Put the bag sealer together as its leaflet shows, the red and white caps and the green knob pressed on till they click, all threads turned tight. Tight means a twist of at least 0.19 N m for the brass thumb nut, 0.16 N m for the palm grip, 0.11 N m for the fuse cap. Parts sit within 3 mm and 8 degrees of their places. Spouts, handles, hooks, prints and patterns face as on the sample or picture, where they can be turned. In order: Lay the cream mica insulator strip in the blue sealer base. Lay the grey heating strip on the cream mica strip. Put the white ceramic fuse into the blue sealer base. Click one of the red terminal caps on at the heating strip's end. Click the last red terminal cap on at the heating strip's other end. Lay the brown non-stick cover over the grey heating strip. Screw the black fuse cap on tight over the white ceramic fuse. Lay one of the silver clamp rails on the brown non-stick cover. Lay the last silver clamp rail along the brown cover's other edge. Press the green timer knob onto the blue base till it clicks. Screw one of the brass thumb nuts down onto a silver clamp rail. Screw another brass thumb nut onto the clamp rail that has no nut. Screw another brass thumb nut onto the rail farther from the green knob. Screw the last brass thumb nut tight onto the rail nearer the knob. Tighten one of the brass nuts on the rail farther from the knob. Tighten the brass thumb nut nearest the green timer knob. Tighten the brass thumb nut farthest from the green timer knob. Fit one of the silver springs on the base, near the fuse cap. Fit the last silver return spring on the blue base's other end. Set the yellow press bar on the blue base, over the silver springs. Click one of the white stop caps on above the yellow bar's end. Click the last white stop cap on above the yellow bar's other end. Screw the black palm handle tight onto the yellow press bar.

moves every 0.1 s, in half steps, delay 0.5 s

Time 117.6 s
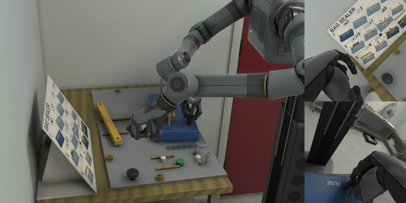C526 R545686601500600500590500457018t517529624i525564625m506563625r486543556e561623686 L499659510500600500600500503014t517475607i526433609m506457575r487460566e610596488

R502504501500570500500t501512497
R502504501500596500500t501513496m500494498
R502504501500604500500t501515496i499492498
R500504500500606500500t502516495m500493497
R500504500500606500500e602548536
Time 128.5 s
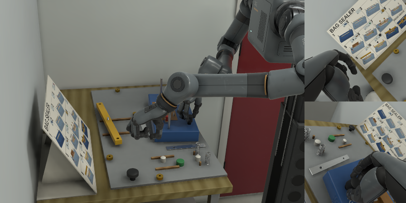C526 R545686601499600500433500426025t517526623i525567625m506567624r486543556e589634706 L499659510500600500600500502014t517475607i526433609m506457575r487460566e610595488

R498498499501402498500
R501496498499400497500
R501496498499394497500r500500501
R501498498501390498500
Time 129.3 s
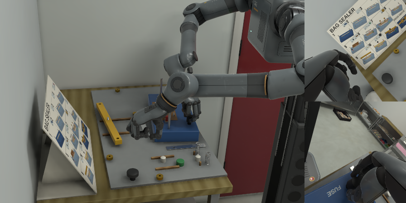C526 R545686602499600500565501424028t517525623i526569625m506569625r487540566e553605696 L499659510500600500600500502014t517475607i526433609m506457575r487460566e610595488

R501500498502392501500
R500498500502416501500
R502498501502458501500
hold
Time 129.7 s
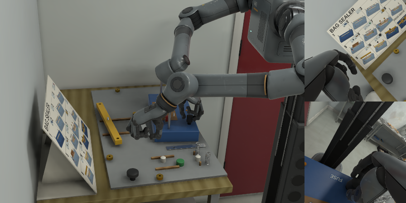C526 R545686602499600499600501507028t517525623i526569625m506569625r487540567e547605671 L498659510500600500600500502014t517475607i526433609m506457575r487460566e610595488

hold
hold
R500500500500502500500t500504501i499494500m500494500
R501500498500504500500
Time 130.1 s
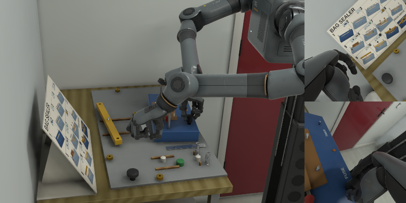C526 R545686601500600499573501568028t516525623i526569625m506569625r487540567e546602660 L499659510500600500600500502014t517475607i526433609m506457575r487460566e610595488

R501500498500504500500t500505500
R500500500500512500500t500502499i500499499m500499499
R499500502500550500500t501507498i500497499m500498499r500500498e499506526
R501500503500588500500t501512496i500494498m500495497r500500497
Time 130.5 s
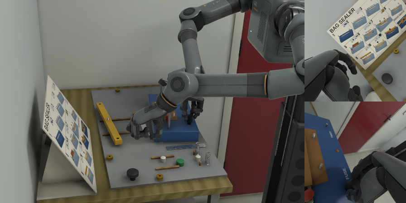C526 R545686602499600499572501569028t517525623i526569625m506569625r487540567e546602660 L499659510500600500600500502014t517475607i526433609m506457575r487460566e610595488

R501500503500606500500t502514496i499493498m500494497e502512573
R501500503498608499500t502514496r500500497
R502500501498608499500t502515496i499492498m500493498r500500497
R502500501500610500500e522506598
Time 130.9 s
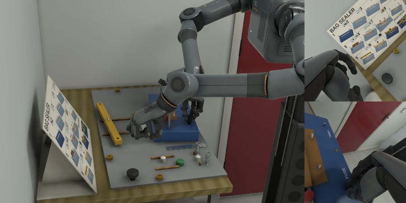C526 R545686601499600500576501565020t516528624i525565625m506564625r487540567e546602660 L499659510500600500600500502014t517475607i526433609m506457575r487460566e610595488

R502500501500610500500r500500497
R502500501500608500500t503514496
R499500502499602502500
R499502502497594501500r500501498
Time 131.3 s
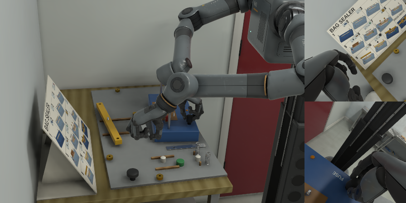C526 R545686601499600500599501488018t516529623i525564624m506563624r487540563e548606680 L498659510500600500600500502014t517475607i526433609m506457575r487460566e610595488

R500500500497592501500
R502500501497590501500
R503500499497592501500r500501498
R501500498499600502500
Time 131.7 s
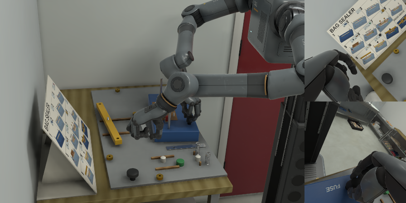C526 R545686601499600501559501419018t516529623i525564625m506563624r487540560e555606699 L499659510500600500600500502014t517475607i526433609m506457575r487460566e610595488

R501500498499606502500
R501500498501610503500
R498500499501612503500
R498500499501610503500
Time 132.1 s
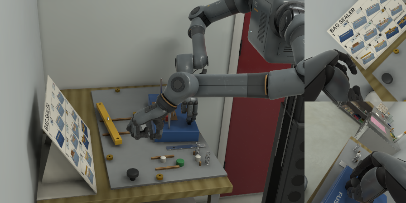C526 R545686601500600500494500400018t517529623i525564625m506563624r487541558e570617709 L499659510500600500600500502014t517475607i526433609m506457575r487460566e610595488

R498500499501610503500
R498500499502610501500e558544386
R498500499502610501500
R497500501502610501500
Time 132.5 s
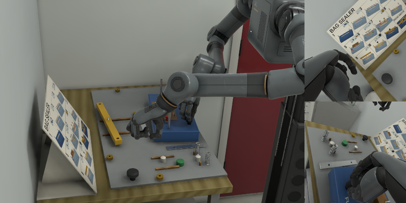C526 R545686601501600500432500427018t517529623i525564625m506563624r487542556e589635705 L499658510500600500600500502014t517475607i526433609m506457575r487460566e609595488

R500500500502596501500e522504389
R500500500502558501500
R499498502502524501500
hold
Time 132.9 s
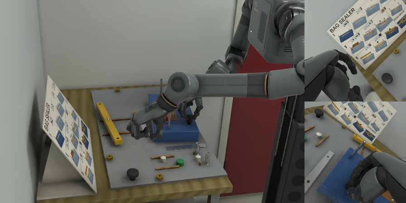C526 R545686601501600499400501501018t517529623i525563625m506562624r487542556e606649684 L499658510500600500600500502014t517475607i526433609m506457575r487460566e610595488

hold
hold
R500500500500496500500t501509498i500495499m500497499r500501500
R500500500500484500500t500502500i500499500m500499500r500501500
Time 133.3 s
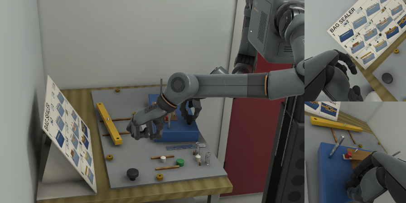C526 R545686601500600499422500562018t516529623i525563625m506562624r487542556e611650662 L499659510500600500600500502014t517475607i526433609m506457575r487460566e610595488

R499498502500448500500t500499500i500501500m500501500r500499500
R499500502500412500500t500499500i500501500m500502500r500499500e478498602
R500500500500396500500t500498500i500502500m500502500
R502500501499392497500t500498500i500502500m500503500e456472621
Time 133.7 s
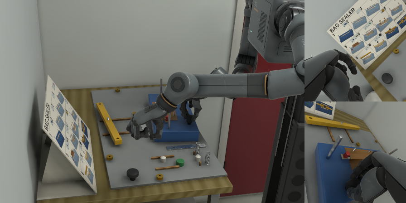C526 R545686601499600499423500564018t517529623i525563625m506562624r487542556e611650661 L499659510500600500600500502014t517475607i526433609m506457575r487460566e610595488

R502500501499390497500t500497500i500503500m500503500
R500500500498390499500t500499500m500503500r500500501
R500498500498390499500i500502500m500503500r500499505e418432593
R500498500498390499500
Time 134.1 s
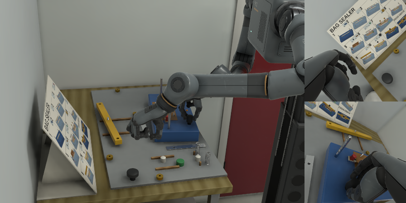C526 R545686601499600500405499532021t517527624i525565625m506563624r487542556e609650673 L499659510500600500600500502014t517475607i526433609m506457575r487460566e610595488

R500498500498392499500r500499505
R499498502499392497500r500499506
R497498501499398497500
R496498500499406497500
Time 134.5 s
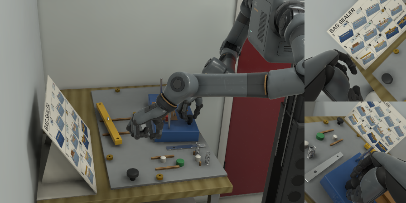C526 R545686601500600500412500452026t517525624i525568625m506567624r487542556e598642698 L499659510500600500600500502014t517475607i526433609m506457575r487460566e610595488

R497500501499410497500
R497498501501410498500
R501498498501408498500r500500501
R502496496499400497500
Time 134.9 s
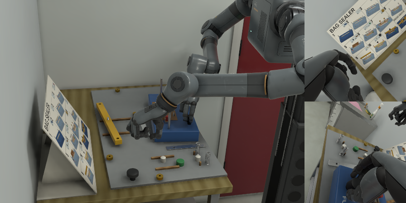C526 R546686601499600501476501403027t517525624i525569625m506569624r487540563e575622709 L499658510500600500600500502014t517475607i526433609m506457575r487460566e610595488

R501496498499392497500
R499498497501390498500
R502498496503390499500
R502498496503390499500e485490399
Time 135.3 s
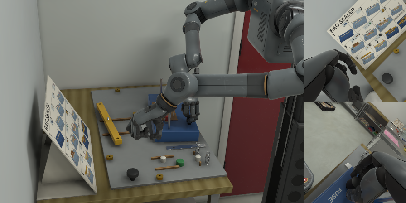C526 R545687602499600501544501410028t517525624i525569625m506569624r487540566e555604701 L499659510500600500600500502014t517475607i526433609m506457575r487460566e610595488

R501500498503390499500
R501498498502390501500
R501498498502404501500e498484436
R500498500502446501500
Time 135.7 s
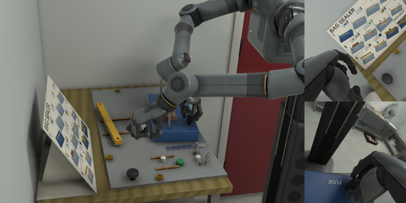C526 R544687602499600499595501467028t517525624i525569625m506569624r487540567e548604683 L499659510500600500600500502014t517475607i526433609m506457575r487460566e610595488

R500500500502484501500
hold
R499500502500500500500
hold
